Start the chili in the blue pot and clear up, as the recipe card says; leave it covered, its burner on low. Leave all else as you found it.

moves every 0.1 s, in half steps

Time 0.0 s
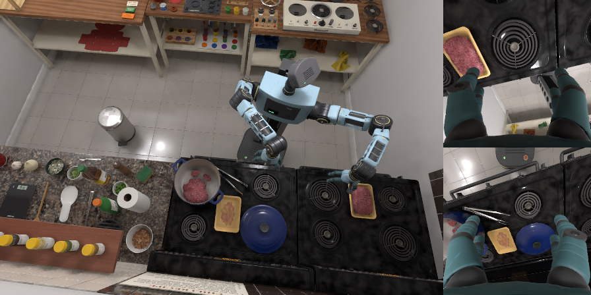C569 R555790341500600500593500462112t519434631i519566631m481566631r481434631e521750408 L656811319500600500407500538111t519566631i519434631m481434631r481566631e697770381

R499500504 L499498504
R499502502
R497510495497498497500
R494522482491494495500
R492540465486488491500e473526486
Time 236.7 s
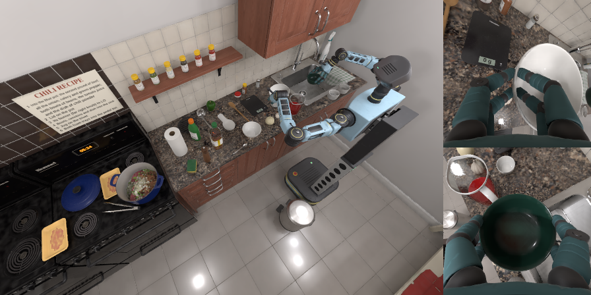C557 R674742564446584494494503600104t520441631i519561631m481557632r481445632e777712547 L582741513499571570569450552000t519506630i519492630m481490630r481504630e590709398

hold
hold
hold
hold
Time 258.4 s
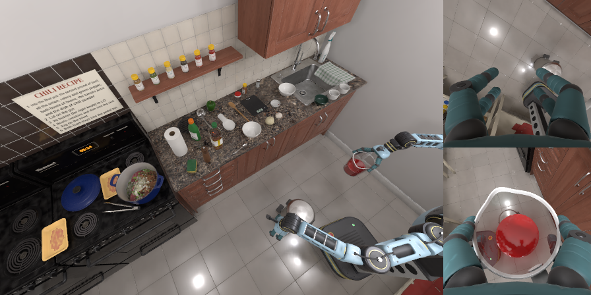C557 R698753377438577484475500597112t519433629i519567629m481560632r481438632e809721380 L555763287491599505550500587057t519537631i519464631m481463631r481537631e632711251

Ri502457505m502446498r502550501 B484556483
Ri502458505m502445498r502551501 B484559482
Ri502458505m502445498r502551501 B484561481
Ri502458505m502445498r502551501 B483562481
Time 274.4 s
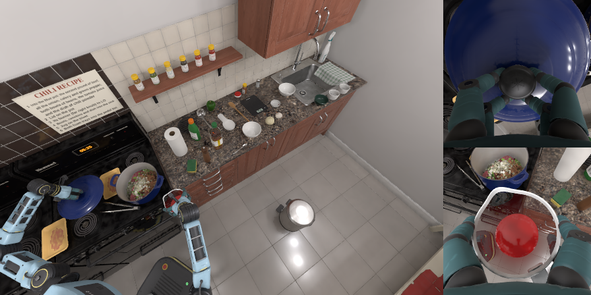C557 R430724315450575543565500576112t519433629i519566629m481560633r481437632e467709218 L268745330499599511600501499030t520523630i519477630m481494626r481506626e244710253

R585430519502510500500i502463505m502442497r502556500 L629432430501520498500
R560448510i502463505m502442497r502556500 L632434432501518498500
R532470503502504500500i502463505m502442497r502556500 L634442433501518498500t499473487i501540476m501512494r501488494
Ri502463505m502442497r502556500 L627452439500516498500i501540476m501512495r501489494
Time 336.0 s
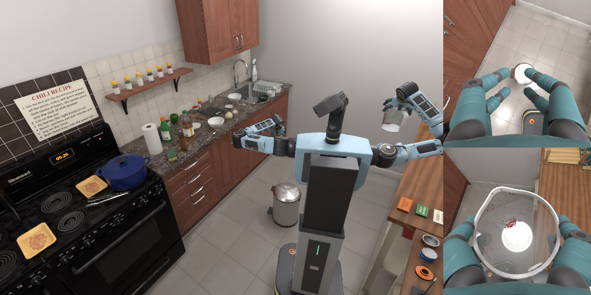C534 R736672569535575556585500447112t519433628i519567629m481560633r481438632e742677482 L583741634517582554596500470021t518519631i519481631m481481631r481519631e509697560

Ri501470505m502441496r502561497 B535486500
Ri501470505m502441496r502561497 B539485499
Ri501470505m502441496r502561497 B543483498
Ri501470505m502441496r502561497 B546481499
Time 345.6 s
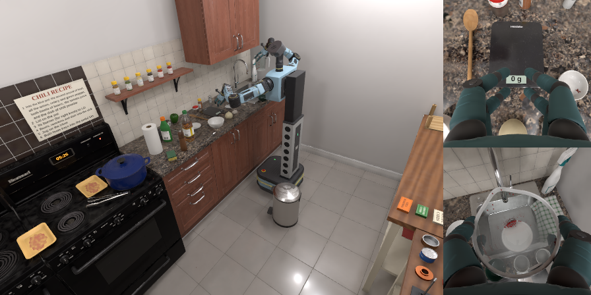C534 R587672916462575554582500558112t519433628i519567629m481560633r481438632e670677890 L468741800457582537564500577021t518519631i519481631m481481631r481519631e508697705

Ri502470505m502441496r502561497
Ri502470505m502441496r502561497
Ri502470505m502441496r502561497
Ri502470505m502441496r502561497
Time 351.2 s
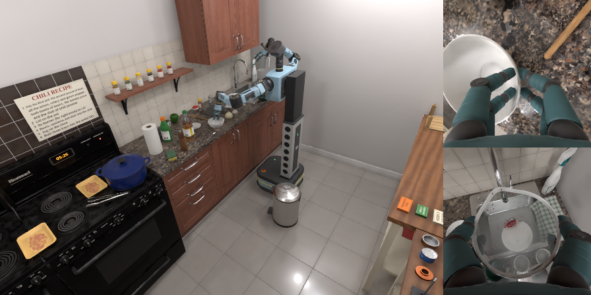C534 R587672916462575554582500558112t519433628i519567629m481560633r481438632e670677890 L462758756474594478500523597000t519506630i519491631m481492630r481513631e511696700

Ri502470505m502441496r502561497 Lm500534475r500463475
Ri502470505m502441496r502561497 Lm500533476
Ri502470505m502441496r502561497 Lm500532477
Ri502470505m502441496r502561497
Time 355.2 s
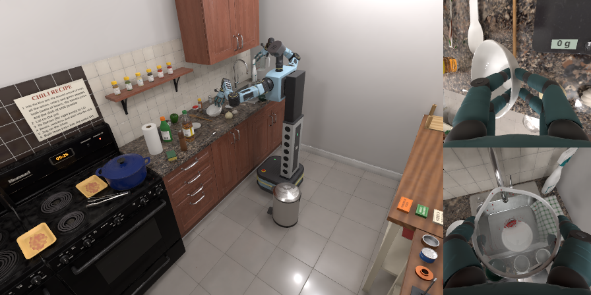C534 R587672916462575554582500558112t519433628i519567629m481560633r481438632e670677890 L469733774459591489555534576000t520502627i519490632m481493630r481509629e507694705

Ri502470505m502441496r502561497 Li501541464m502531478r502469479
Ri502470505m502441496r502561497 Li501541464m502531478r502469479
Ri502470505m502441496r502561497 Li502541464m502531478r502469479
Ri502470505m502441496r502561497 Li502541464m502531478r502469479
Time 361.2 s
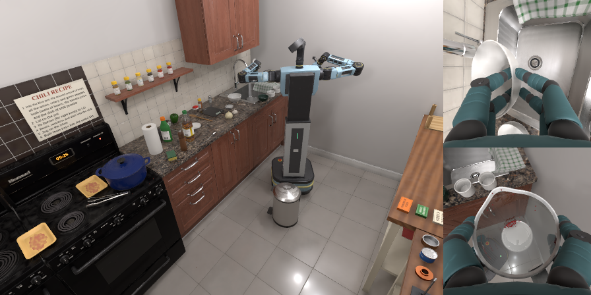C534 R709707871465575556585501552112t519433628i519567629m481560633r481438632e780684789 L565724919482581555573549453000t520502628i519490632m481493630r481509629e532690824

Ri501470505m501441496r502561497 Li502542461m504530479r504469479 B499496481
Ri501470505m501441496r502561497 Li502542461m504530479r504469479 B499498491
Ri501470505m501441496r502561497 Li502542461m504530479r504469479
Ri501470505m501441496r502561497 Li502542461m504530479r504469479
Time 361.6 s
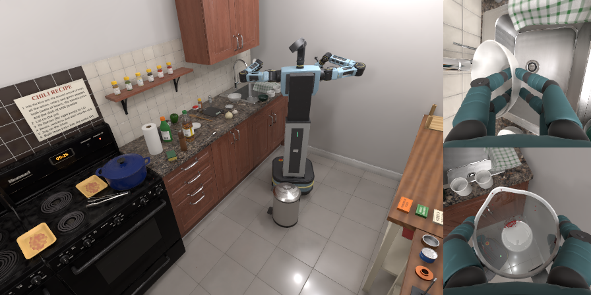C534 R712707870467575557587501550112t519433628i519567629m481560633r481438632e782684784 L569724921483581556572549451000t520502628i519490632m481493630r481509629e535690828

Ri501470505m501441496r502561497 Li502542461m504530479r504469479
Ri501470505m501441496r502561497 Li502542461m504530479r504469479
Ri501470505m501441496r502561497 Li502542461m504530479r504469479
Ri501470505m501441496r502561497 Li502542461m505530479r505469479
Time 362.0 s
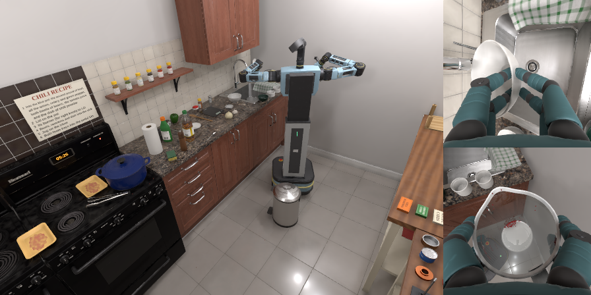C534 R712707870467575557587501550112t519433628i519567629m481560633r481438632e782684784 L569724921483581556572549451000t520502628i519490632m481493630r481509629e535690828

Ri501470505m501441496r502561497 Li502542461m505530479r505469479
Ri501470505m501441496r502561497 Li502542461m505530479r505469479
Ri501470505m501441496r502561497 Li502542461m505530479r505469479
Ri501470505m501441496r502561497 Li502542461m505530479r505469479
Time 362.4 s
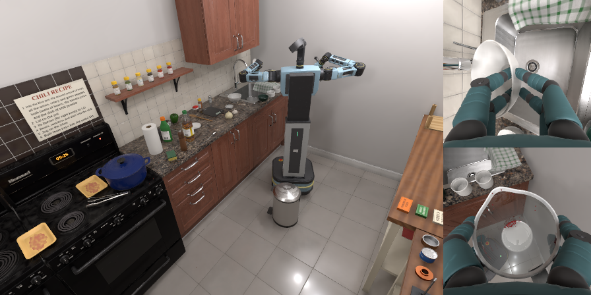C534 R712707870467575557587501550112t519433628i519567629m481560633r481438632e782684784 L569724921483581556572549451000t520502628i519490632m481493630r481509629e535690828

Ri501470505m501441496r502561497 Li502542461m505530479r505469479
Ri501470505m501441496r502561497 Li502542461m505530479r505469479
Ri501470505m501441496r502561497 L500496496500500500500i502542461m505530479r505469479
Ri501470505m501441496r502561497 L498502500502504500500t496487494i502542461m505530479r505469479
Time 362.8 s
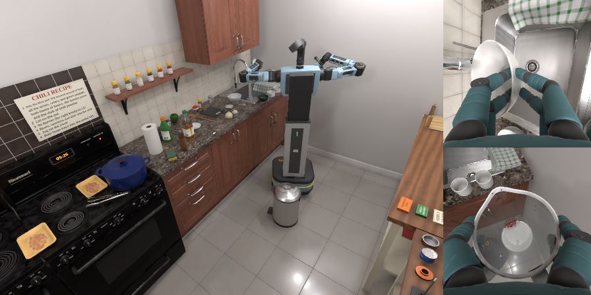C534 R712707870467575557587501550112t519433628i519567629m481560633r481438632e782684784 L569724921483581556572548451000t520502628i519490632m481493630r481509629e535690828

Ri501470505m501441496r502561497 L493516509504512502500i502542461m505530479r505469479
Ri501470505m501441496r502561497 L484538522507524507500i502542461m505530479r505469479
Ri501470505m501441496r502561497 L472564539511540511500i502542461m505530479r505469479
Ri501470505m501441496r502561497 L465586551515552514500i502542461m505530479r505469479
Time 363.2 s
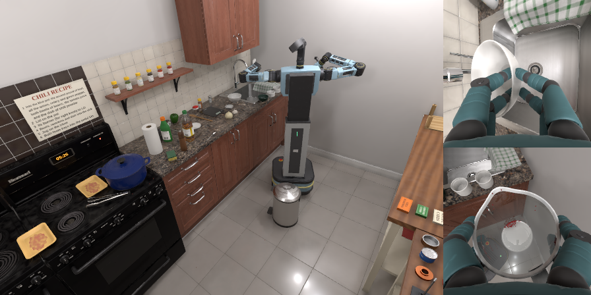C534 R712707870467575557587501550112t519433628i519567629m481560633r481438632e782684784 L566732926490579561562553442000t519502628i519490632m481493630r481509629e534690826

Ri501470505m501441496r502561497 L460598554517556514500i502542461m505530479r505469479
Ri501470505m501441496r502561497 L463602550517552512500i502542461m505530479r505469479
Ri501470505m501441496r502561497 L468604541515544512500i502542461m505530479r505469479
Ri501470505m501441496r502561497 L477606532513534509500i502542461m505530479r505469479
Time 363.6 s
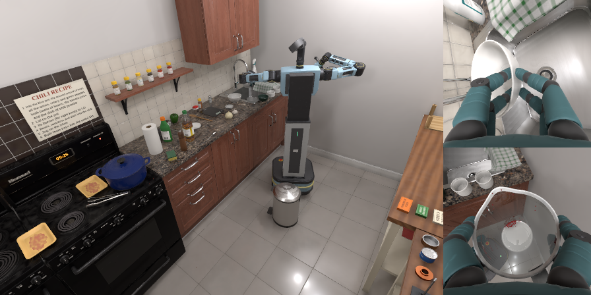C534 R712707870467575557587501550112t519433628i519567629m481560633r481438632e782684784 L561750935504574568539561431000t519502628i519490632m481493630r481509629e535693826

Ri501470505m501441496r502561497 L486608521509524507500i502542461m505530479r505469479
Ri501470505m501441496r502561497 L491608511508514505500i502542461m505530479r505469479
Ri501470505m501441496r502561497 L496610502504508502500i502542461m505530479r505469479
Ri501470505m501441496r502561497 L498612498i502542461m505530479r505469479
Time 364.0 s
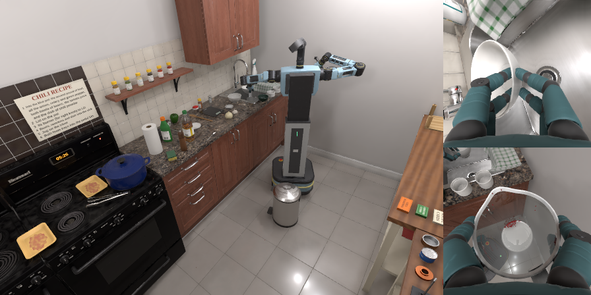C534 R712707870467575557587501550112t519433628i519567629m481560633r481438632e782684784 L559769938509572569532564430000t519502628i519490632m481493630r481509629e537700830

Ri501470505m501441496r502561497 L500614496i501542461m505530479r505469479
Ri501470505m501441496r502561497 L500614496i501542461m505530479r505469479
Ri501470505m501441496r502561497 L502610496i501542461m505530479r505469479
Ri501470505m501441496r502561497 L502600496i501542461m505530479r505469479
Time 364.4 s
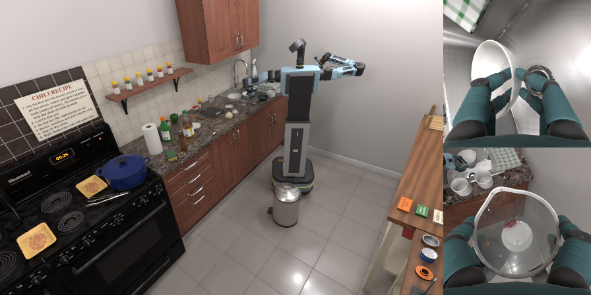C534 R712707870467575557587501550112t519433628i519567629m481560633r481438632e782684784 L559789938509572569532564430000t519502628i519490632m481493630r481509629e543709834

Ri501470505m501441496r502561497 L502580496i501542461m505530479r505469479
Ri501470505m501441496r502561497 L500558496i501542461m505530479r505469479
Ri501470505m501441496r502561497 L500536498i501542461m505530479r505469479
Ri501470505m501441496r502561497 L500522498t498492497i501530480m503519489r503480489
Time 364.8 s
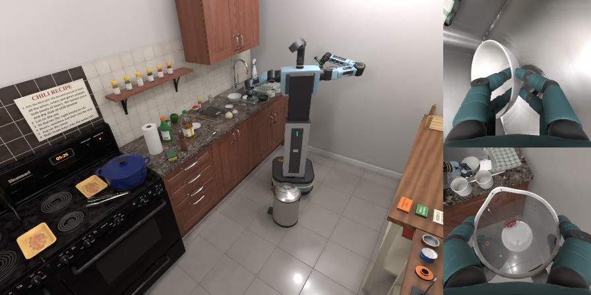C534 R712707870467575557587501550112t519433628i519567629m481560633r481438632e782684784 L559800938509572569532564430000t519502628i519490632m481493630r481509629e548715837

Ri501470505m501441496r502561497 Lt500499500i500506498m501503499r501496499
Ri501470505m501441496r502561497 Lt500502500i500498500m500498500r500502500
Ri501470505m501441496r502561497 Lt500504500i500497500m500496500r500503500
Ri501470505m501441496r502561497 Lt499510501i500493499m500493500r500507500
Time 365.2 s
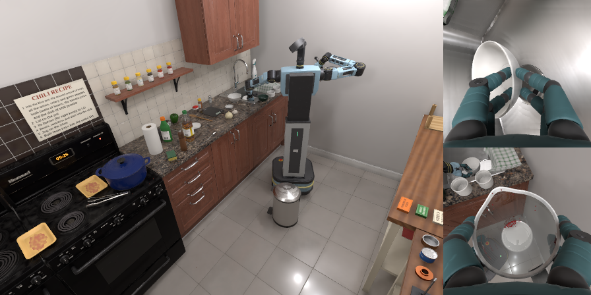C534 R712707869467575557587501550112t519433628i519567629m481560633r481438632e782684784 L559800938509571569532564430002t520505628i519487632m481490630r481514631e549716838

Ri501470505m501441496r502561497 Lt499513502i500494498m500492500r500508500
Ri501470505m501441496r502561497 Lt499515503i500496499m500494501r500508500
Ri501470505m501441496r502561497 L500500498t499514503i500499499r500506500
Ri501470505m501441496r502561497 Lt499512503i500501500
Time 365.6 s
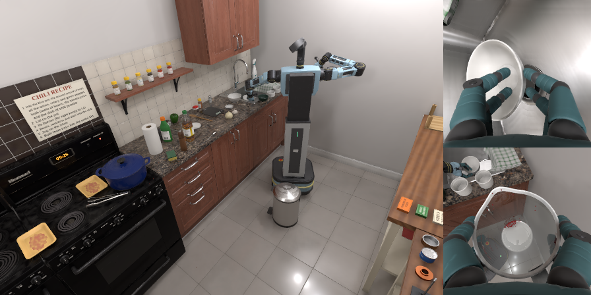C534 R712707869467575557587501550112t519433628i519567629m481560633r481438632e782684784 L559800938509571570532564430018t519517629i519482631m481484631r481524631e549716838

Ri501470505m501441496r502561497 Lt499503502i500505499m500503499r500496499
Ri501470505m501441496r502561497 Lt500491498i500514495m500513495r500484496
Ri501470505m501441496r502561497 Lt500480492i500525488m500525488r500473489
Ri501470505m501441496r502561497 Lt500499500i500496501m500496501r500498501
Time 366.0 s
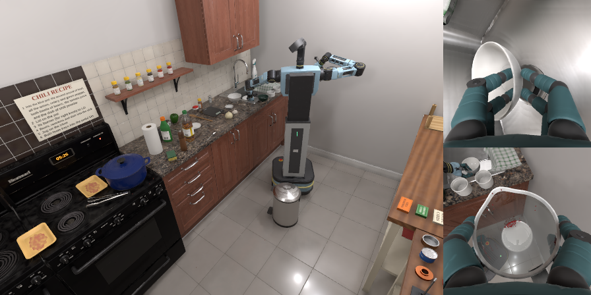C534 R712707870467575557587501550112t519433628i519567629m481560633r481438632e782684784 L559801938509571569532564430005t519512628i519490629m481494627r481512628e549716838

Ri501470505m501441496r502561497 Lt500498499i500506498m500501500r500498499
Ri501470505m502441496r502561497 Lt500494498i500514494m500509496r500489496
Ri501470505m502441496r502561497 Lt500496499i500512496m500508497r500492497
Ri501470505m502441496r502561497 Lt500500501i500506498m500501500r500497499
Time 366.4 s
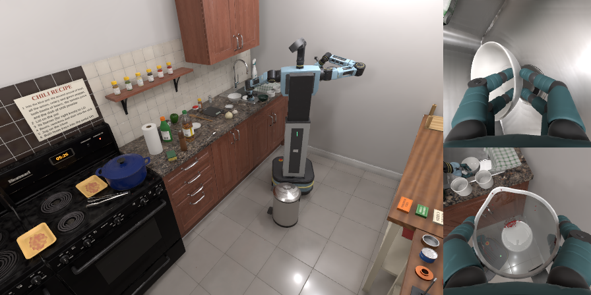C534 R712707870467575557587501550112t519433628i519567629m481560633r481438632e782684784 L559801938509571569532564430004t519511628i519490629m481494628r481513629e549716838

Ri501470505m502441496r502561497 Lt500502501i500502499m500498501r500501500
Ri501470505m502441496r502561497 L502496498t500503501i500500499m500496501r500502500
Ri501470505m502441496r502561497 Lt500504501i500499500m500496502r500502501
Ri501470505m502441496r502561497 Li500499501m500495502r500502501
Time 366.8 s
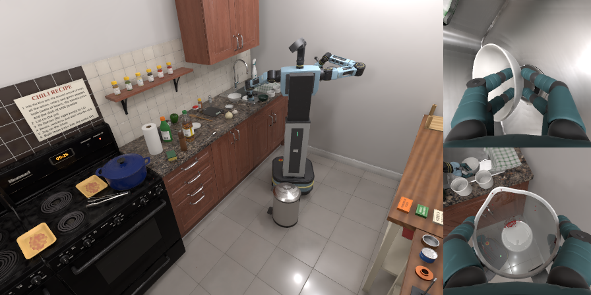C534 R712707870467575557587501550112t519433628i519567629m481560633r481438632e782684784 L559800938509571569532564430010t519514629i519488630m481491629r481517630e549716838

Ri501470505m502441496r502561497 Lt500503501i500499500r500502500
Ri501470505m502441496r502561497 Lt500501501r500501500
Ri501470505m502441496r502561497
Ri501470505m502441496r502561497 Li500498500m500497500
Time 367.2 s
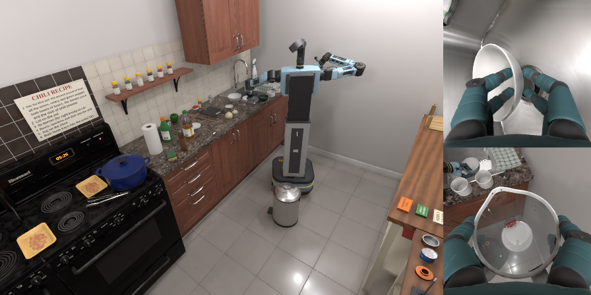C534 R712707870467575557587501550112t519433628i519567629m481560633r481438632e782684784 L559800938509571569532564430012t519516630i519487630m481488630r481518630e549716838

Ri501470505m502441496r502561497
Ri501470505m502441496r502561497 L505486488i500498501m500497501r500501501
Ri501470505m502441496r502561497 L508468479t500501501i500497501m500497501r500499501
Ri501470505m502441496r502561497 L506430479
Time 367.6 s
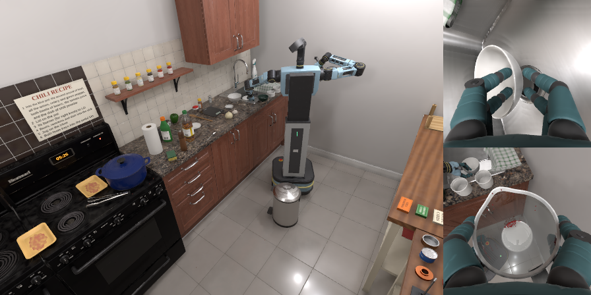C534 R712707870467575557587501550112t519433628i519567629m481560633r481438632e782684784 L560798936509572569531564430016t519516631i519484631m481484631r481519631e547715836

Ri501470505m502441496r502561497 L504390484
Ri501470505m502441496r502561497 L503360494
Ri501470505m502441496r502561497 L500346500m500499500
Ri501470505m502441496r502561497 L500344502500500500500
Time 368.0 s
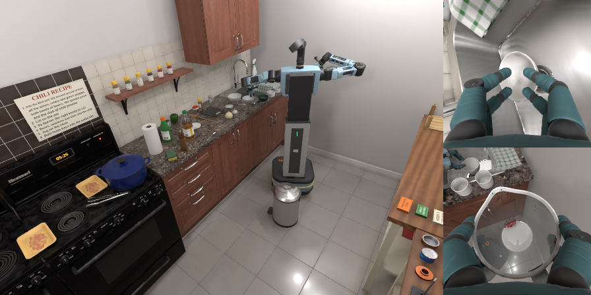C534 R712707870467575557587501550112t519433628i519567629m481560633r481438632e782684784 L560775936508571570532564430017t519517632i519483631m481483631r481517631e539705830

Ri501470505m502441496r502561497 L496344502500498498500t500503500i500497500m500497500r500503500
Ri501470505m502441496r502561497 L475358489495484491500t500515500i500485500m500485500r500515500
Ri501470505m502441496r502561497 L447376472490464483500t500526500i500473500m500474500r500526500
Ri501470505m502441496r502561497 L413404449483438472500t500534500i500465500m500465500r500535500
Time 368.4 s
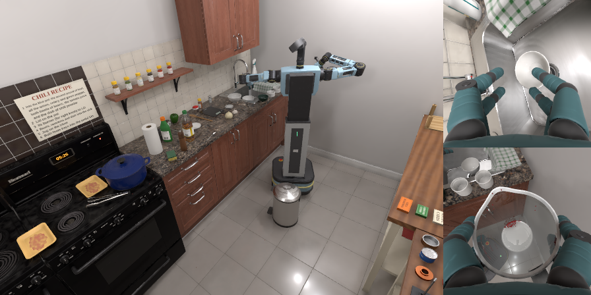C534 R712707870467575557587501550112t519433628i519567629m481560633r481438632e782684784 L556754934505573569540561432042t519530632i519471632m481472632r481529632e534695825

Ri501470505m502441496r502561497 L388424430480418464500t500528499i500470499m500470499r500529499
Ri501470505m502441496r502561497 L374440411478404460500i500481499m500481499r500519499
Ri501470505m502441496r502561497 L372448398480398460500
Ri501470505m502441496r502561497 L377454389484394460500
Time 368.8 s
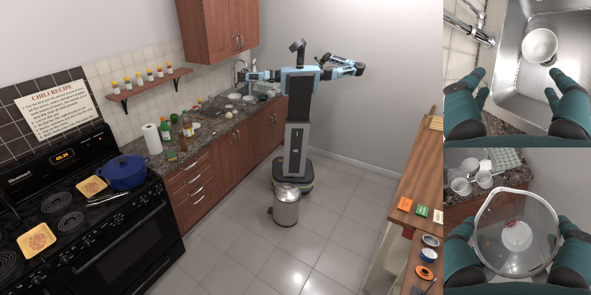C534 R712707870467575557587501550112t519433628i519567629m481560633r481438632e782684784 L533741919487582556585538463099t519558631i519443631m481443631r481557631e530684814

Ri501470505m502441496r502561497 L381460381488394463500e491454429
Ri501470505m502441496r502561497 L388468372490392465500e496458425
Ri501470505m502441496r502561497 L395474365493390467500e501456428
Ri501470505m502441496r502561497 L404482356495386467500e506456424
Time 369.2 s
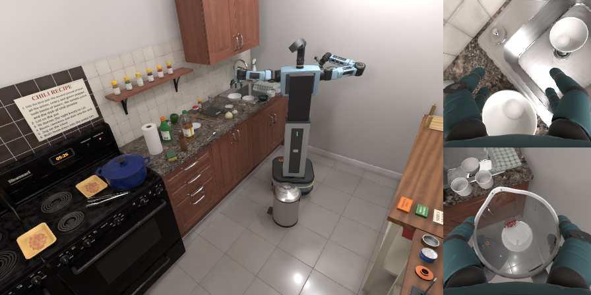C534 R712707870467575557587501550112t519433628i519567629m481560633r481438632e782684785 L514736897474588539596518522100t519558631i519442631m481442631r481558631e529676801

Ri501470505m502441496r502561497 L413488350497384470500
Ri501470505m502441496r502561497 L423496345499384472500
Ri501470505m502441496r502561497 L430506340500384476500
Ri501470505m502441496r502561497 L442516337500382478500
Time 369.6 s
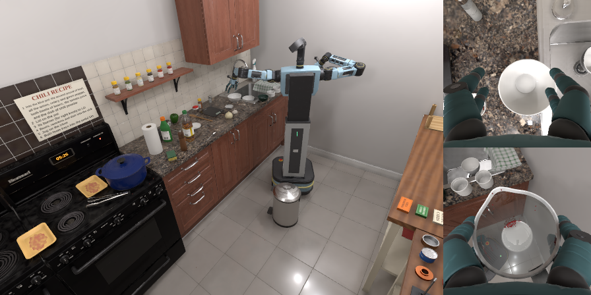C534 R712707870467575557587501550112t519433628i519567629m481560633r481438632e782684785 L500736871469593520563504578100t519558631i519442631m481442631r481558631e532668788

Ri501470505m502441496r502561497 L451522334502380480500e525468436
Ri501470505m502441496r502561497 L465532334502378482500e526474440
Ri501470505m502441496r502561497 L477540335502378484500e526478446
Ri501470505m502441496r502561497 L487542356499392488500e522482458
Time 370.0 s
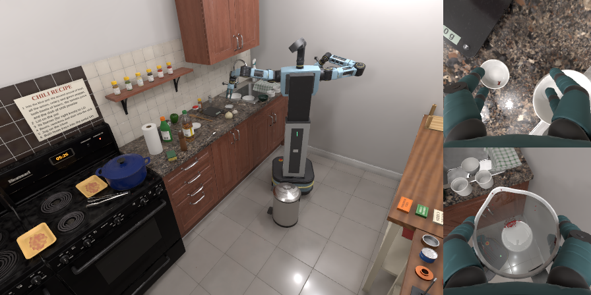C534 R712707870467575557587501550112t519433628i519567629m481560633r481438632e782684785 L494742843472596500497499600100t519558631i519442631m481442631r481558631e536663777

Ri501470505m502441496r502561497 L494536385499414492500
Ri501470505m502441496r502561497 L500524426498446496500
Ri501470505m502441496r502561497 L502512462498472498500
Ri501470505m502441496r502561497
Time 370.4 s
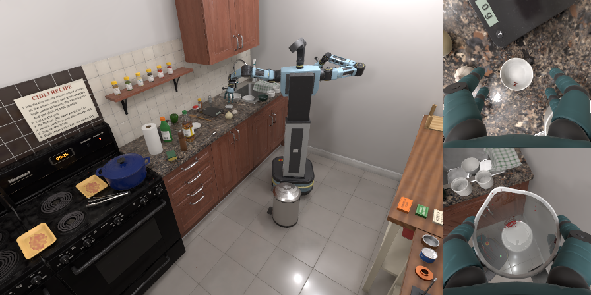C534 R712707869467575557587501550112t519433628i519567629m481560633r481438632e782684785 L494746831475597491466500594100t519558631i519442631m481442631r481558631e539661773

Ri501470505m502441496r502561497 L500500496
Ri501470505m502441496r502561497
Ri501470505m502441496r502561497
Ri501470505m502441496r502561497
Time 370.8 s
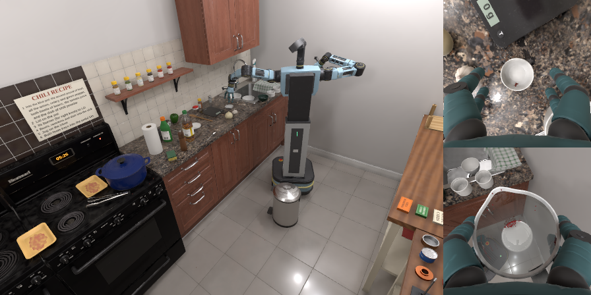C534 R712707870467575557587501550112t519433628i519567629m481560633r481438632e782684785 L494746831476597491466500594100t519558631i519442631m481442631r481558631e538661773

Ri501470505m502441496r502561497
Ri501470505m502441496r502561497
Ri501470505m502441496r502561497 L502518498
Ri501470505m502441496r502561497 L502546500
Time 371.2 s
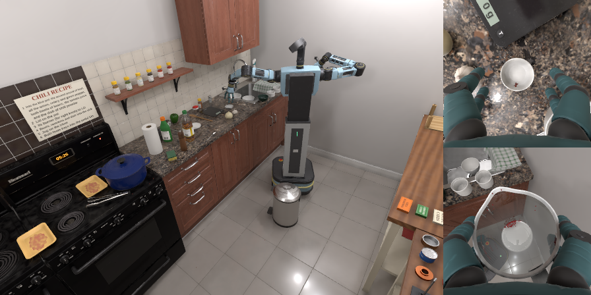C534 R712707869467575557587501550112t519433628i519567629m481560633r481438632e782684785 L494747831476597491466501594100t519558631i519442631m481442631r481558631e538661774

Ri501470505m502441496r502561497 L500574500
Ri501470505m502441496r502561497 L500590500
Ri501470505m502441496r502561497 L500582498e481528524
Ri501470505m502441496r502561497 L500560498502502500500
